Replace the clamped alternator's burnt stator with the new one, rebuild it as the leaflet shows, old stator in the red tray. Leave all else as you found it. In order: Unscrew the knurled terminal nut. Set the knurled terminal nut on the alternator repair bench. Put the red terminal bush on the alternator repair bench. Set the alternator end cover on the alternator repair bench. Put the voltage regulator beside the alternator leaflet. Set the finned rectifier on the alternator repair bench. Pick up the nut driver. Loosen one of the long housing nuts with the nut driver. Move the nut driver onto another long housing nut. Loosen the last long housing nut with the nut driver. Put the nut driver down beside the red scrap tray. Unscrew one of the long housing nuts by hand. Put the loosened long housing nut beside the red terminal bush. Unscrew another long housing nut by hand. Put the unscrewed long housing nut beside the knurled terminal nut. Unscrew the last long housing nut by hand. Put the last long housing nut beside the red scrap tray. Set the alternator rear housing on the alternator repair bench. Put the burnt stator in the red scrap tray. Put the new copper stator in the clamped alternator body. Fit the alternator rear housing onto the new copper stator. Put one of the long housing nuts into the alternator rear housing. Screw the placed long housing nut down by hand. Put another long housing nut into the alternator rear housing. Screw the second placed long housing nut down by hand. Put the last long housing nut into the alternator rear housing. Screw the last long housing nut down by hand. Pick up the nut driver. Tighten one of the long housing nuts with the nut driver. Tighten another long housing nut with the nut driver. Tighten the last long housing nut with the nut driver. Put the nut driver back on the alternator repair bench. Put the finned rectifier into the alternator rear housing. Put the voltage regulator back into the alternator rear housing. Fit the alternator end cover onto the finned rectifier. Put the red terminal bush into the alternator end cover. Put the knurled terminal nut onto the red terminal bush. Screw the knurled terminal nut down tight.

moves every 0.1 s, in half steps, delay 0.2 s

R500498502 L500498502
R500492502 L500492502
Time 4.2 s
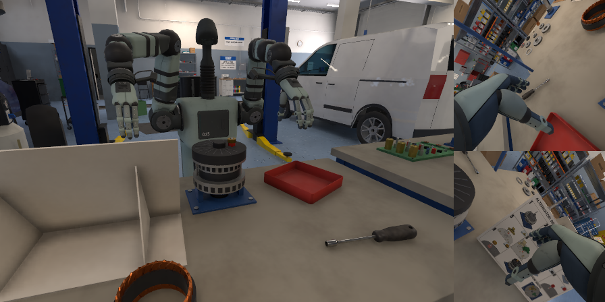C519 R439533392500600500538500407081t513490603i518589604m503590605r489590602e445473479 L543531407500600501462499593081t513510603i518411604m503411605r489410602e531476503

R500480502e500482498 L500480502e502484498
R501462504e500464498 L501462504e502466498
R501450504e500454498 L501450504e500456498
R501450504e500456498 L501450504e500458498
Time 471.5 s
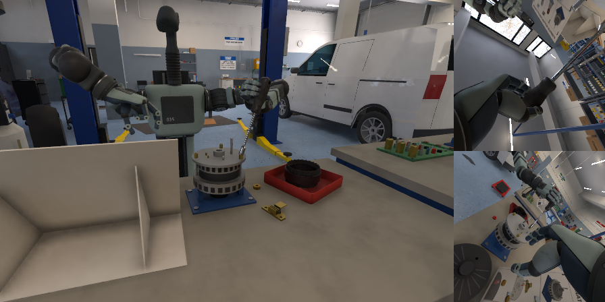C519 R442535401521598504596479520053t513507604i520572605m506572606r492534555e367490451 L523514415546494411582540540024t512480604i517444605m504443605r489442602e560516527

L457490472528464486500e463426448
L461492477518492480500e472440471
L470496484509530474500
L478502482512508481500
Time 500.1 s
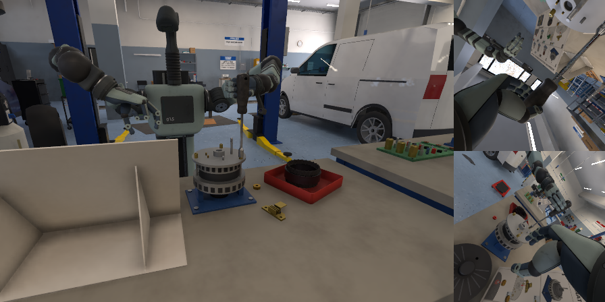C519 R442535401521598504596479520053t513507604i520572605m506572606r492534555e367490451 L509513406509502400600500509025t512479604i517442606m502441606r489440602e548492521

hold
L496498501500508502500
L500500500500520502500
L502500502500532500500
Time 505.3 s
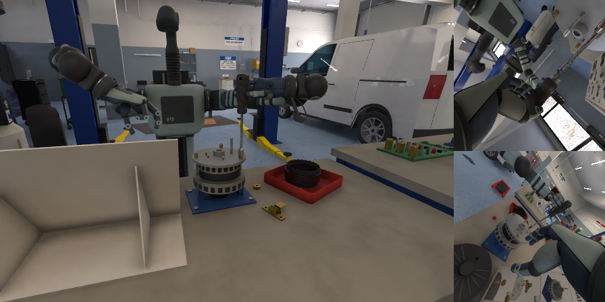C519 R442535401521598504596479520053t513507604i520572605m506572606r492534555e367490451 L510512405423501436564500423029t512480603i518439607m502439607r490438603e524522479

Lt501501500i500498500m501498500r500498500
Lt501504500i500495500m501495500r500494500
Lt501508500i500493499m500493499r500492500
Lt500508500i500493499m500494499r500492500
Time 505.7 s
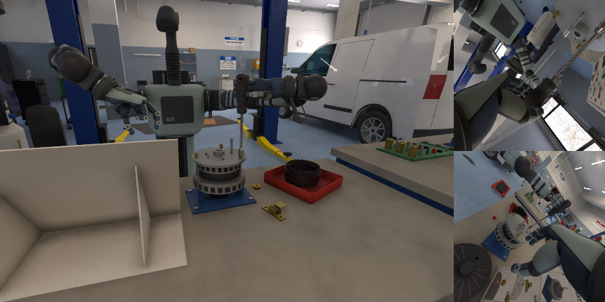C519 R442535401521598504596479520053t513507604i520572605m506572606r492534555e366490451 L509512405422501438562501422031t512482604i517438606m503438606r490437603e524521478

Li500496499m500497499r500496500
Lt499502501i500499500r500500499
Lr500502500
Lr500502500
Lt500499500
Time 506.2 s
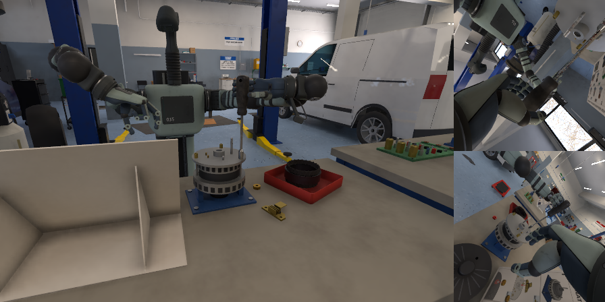C519 R442535401521598504596479520053t513507604i520572605m506572606r492534555e366490451 L509512405422501438562500422047t513491604i517431605m503431605r490429602e524521479

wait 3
L497502507500494498500
L495502507500486500500e544532526
L497500507500476500500
L498498509498468500500
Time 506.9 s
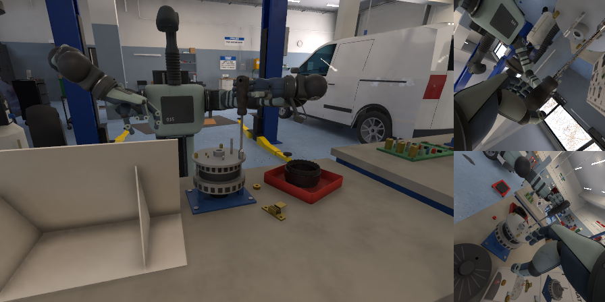C519 R442535401521598504596479520053t513507604i520572605m506572606r492534555e366490451 L509512405423501437563500423046t513490604i517431605m503431605r490431602e525522479

L494498511498468500500
L490498512498474502500e542466544
L490496510498478502500e534444546
L493498507498474502500e527422554
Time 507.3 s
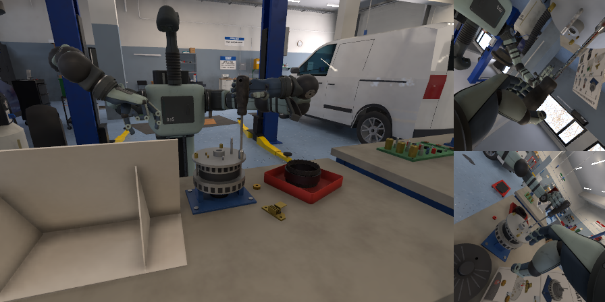C519 R442535401521598504596479520053t513507604i520572605m506572606r492534555e366490451 L509513405437502422578500437046t513490604i517431605m503431605r490431602e539524489

L495500507500470502500e518412560
L497500507500464500500
L497502505500462500500
L496502503500460500500
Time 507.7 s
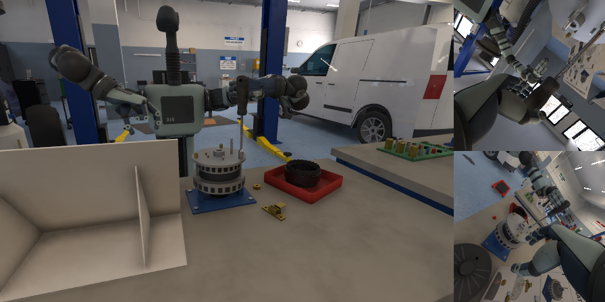C519 R442535401521598504596479520053t513507604i520572605m506572606r492534555e366490451 L508512406453500412588501453046t513490604i517431605m503431605r490431602e545508500

L494502501500460500500
L494500501500460500500
L495500503500462500500
L493498504500462500500
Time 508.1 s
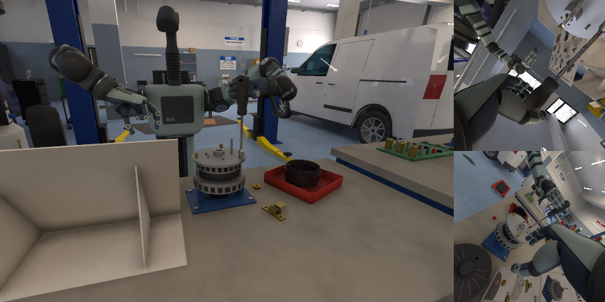C519 R442535401521598504596479520053t513507604i520572605m506572606r492534555e367490451 L509513406477500403597501477046t513490604i517431605m503431605r490431602e544492512

L492498502500462502500
L492500502500460502500
L494500501500460500500e477472507
L494498501500462500500e480478502
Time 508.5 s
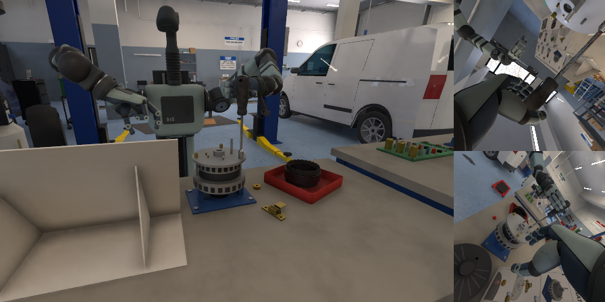C519 R442535401521598504596479520053t513507604i520572605m506572606r492534555e367490451 L509513406505500400600501505046t513490604i517431605m503431605r490431602e540484518

L494498499500464500500
L494500499500468500500
L496500501500474500500
L496498503500484500500
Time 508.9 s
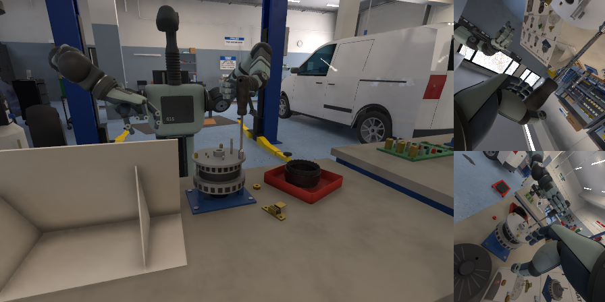C519 R442535401521598504596479520053t513507604i520572605m506572606r492534555e367490451 L509513406532500405595501532046t513490604i517431605m503431605r490431602e535478519

L498498502500492500500
hold
hold
Lt500497500i500503500m500503500r500503500
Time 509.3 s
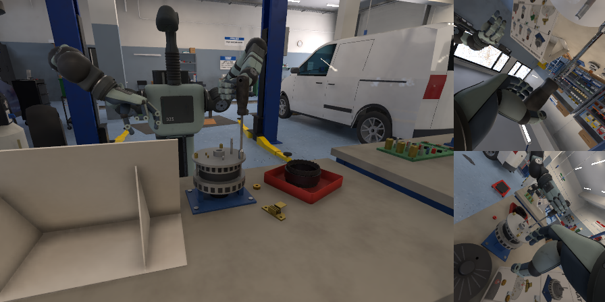C519 R442535401521598504596479520053t513507604i520572605m506572606r492534555e367490451 L508513406547500412588500547046t513490604i517431605m503431605r490431602e530474518

Lt500495500i500505500m500505500r500505500
Lm500505500r500505500
Lt500496500i500505500m500505500r500505500
Lt500496500i500505500m500505500r500505500
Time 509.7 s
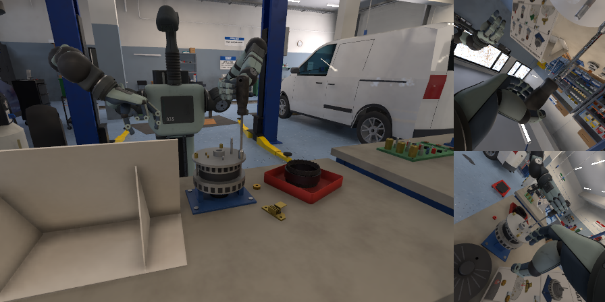C519 R442535401521598504596479520053t513507604i520572605m506572606r492534555e367490451 L508513406548500412588500548040t513487604i517435605m503435605r490434602e530474518

Lt500496500i500505500m500505500r500506500
Lt500496500i500505500m500505500r500506500
Lt500501500i500505500m500505500r500501500
Li500505500m500501500
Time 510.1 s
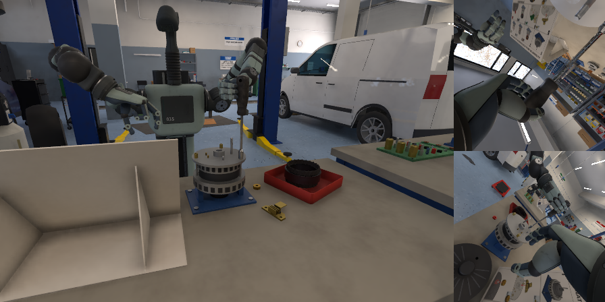C519 R442535401521598504596479520053t513507604i520572605m506572606r492534555e367490451 L508513406548500412588500548031t513484605i517440605m503440605r490439603e530474518

Lt500493499i500502499m500501499r500502499
Lt502472492i500512496m500506497r500504499
Lt505457480i500521491m500512495r500506498
Lt506453474i499526488m501515494r501508498
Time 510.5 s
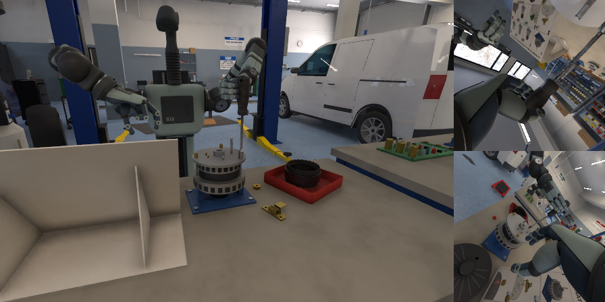C519 R442535401521598504596479520053t513507604i520572605m506572606r492534555e367490451 L508513406548500412588500548029t513484605i517443605m503442605r489441602e530474518

Li499526488
Li497527488m501516494
hold
hold
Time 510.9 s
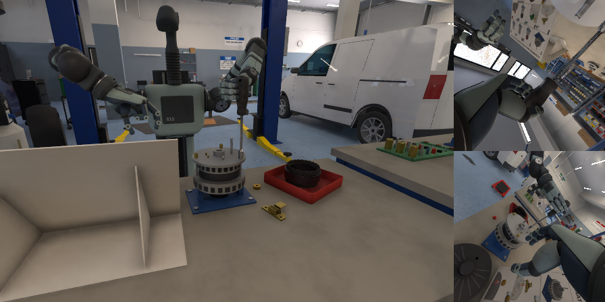C519 R442535401521598504596479520053t513507604i520572605m506572606r492534555e367490451 L508513406548500412588500548025t513480604i518444605m504443605r490441602e529474518

L502492502500500502500
L504488499502502502500
L502490502502514502500
L503498504500528502500
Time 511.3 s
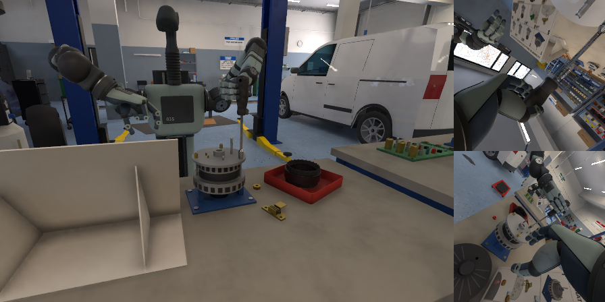C519 R442535401521598504596479520053t513507604i520572605m506572606r492534555e367490451 L509513406548501412588500548024t514480604i520444605m504443605r490441602e529474518

L505500505498534500500
L505500505498536500500e540538498
L503500504500536500500i497528487m500517493r500510497
L503500504500536500500
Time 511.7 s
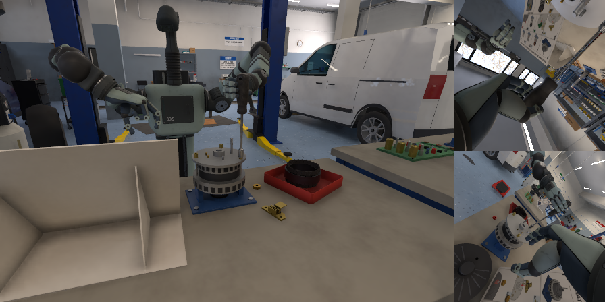C519 R442535401521598504596479520053t513507604i520572605m506572606r492534555e367490451 L509512406531501405595501531024t513479604i520443605m504442606r490440603e535478519

L499500504500524500500
L499500504498512500500t506458476i498529486r501511496
hold
L497498505
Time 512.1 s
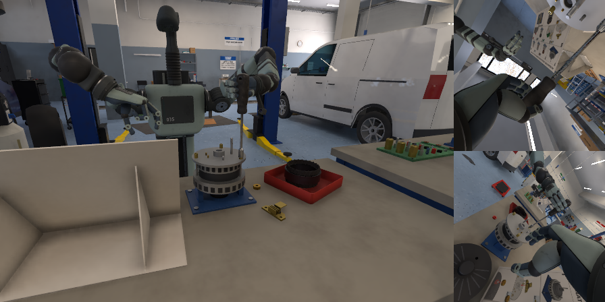C519 R442535401521598504596479520053t513507604i520572605m506572606r492534555e367490451 L509512405514502401599501514023t513478603i518443605m504442606r489440603e540483519

L497500505500504500500
L497500505500496500500
L495500505500488500500
L495500503500476502500
L495500503500468502500i498527487r500508498
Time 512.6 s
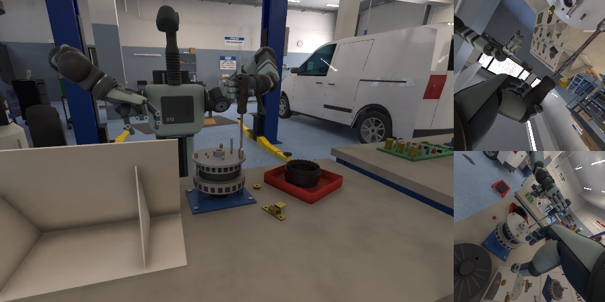C519 R442535401521598504596479520053t513507604i520572605m506572606r492534555e366490451 L509512405514501401599501514022t513478603i519444605m504443605r490441602e539483519

L494500501500464500500
L496496501500466500500
L496496501500472502500t507457476i500526489
L496494503500480502500
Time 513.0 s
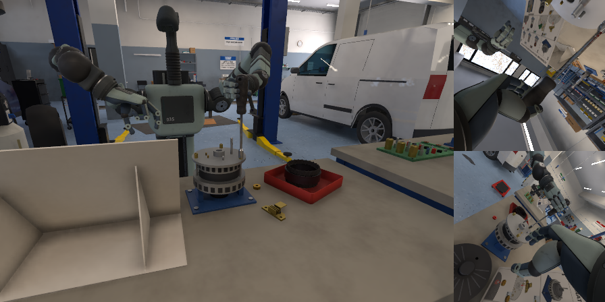C519 R442535401521598504596479520053t513507604i520572605m506572606r492534555e367490451 L509513406535502406594500535021t513479603i517445604m505445605r490442601e534477519

L496482503498488500500
L497468505498496500500e493492507
L499458504
L499456506
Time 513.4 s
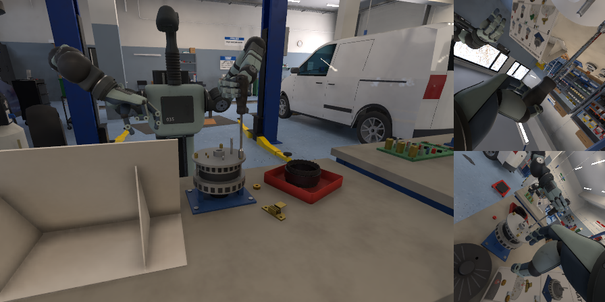C519 R442535401521598504596479520053t513507604i520572605m506572606r492534555e367490451 L509513405549503413587500549020t514479604i516447604m505446604r490444601e528473519

L499484504
Lt501459476i502526487m500512495r500504499
hold
L502500502
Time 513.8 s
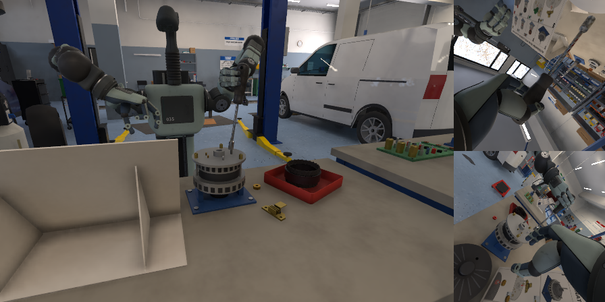C519 R442534401521598504596479520053t513507604i520572605m506572606r492534555e366490451 L508505406549501413587501549018t518477604i515446605m504446604r490447601e527471522

L501498504498500502500
L497498507497504507500t500459476r501504499
L495500507495508515500
L495502507492512522500
